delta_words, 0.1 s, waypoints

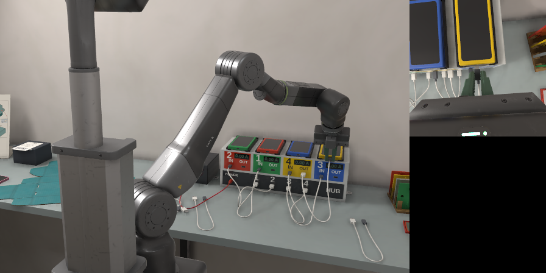R 433 471 1446, 13 90 41, 95 0 -30, 11. Base. Camera 641, 0 27 96, 100 -1 0

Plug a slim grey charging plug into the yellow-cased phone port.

R right 4 away 12 cw 1 close 11 B500500500
